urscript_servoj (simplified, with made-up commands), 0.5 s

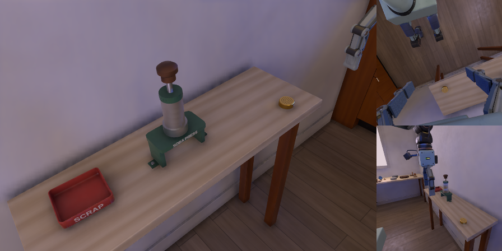R joints -16 -3 0 100 0 83 16, 384 98 273, 0 0 -100, 0 100 0, 138. Torso joints 228. Base. Camera 96 670 597, 67 -32 -67, -49 -87 -8
servoj([-0.2735, -0.0502, -0.0017, 1.7500, 0.0003, 1.4411, 0.2715])
rq_move(0)
set_torso([0.228])
set_base([0.000, 0.000, 0.0000])

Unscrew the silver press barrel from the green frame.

set_base([0.028, 0.049, 0.0000])
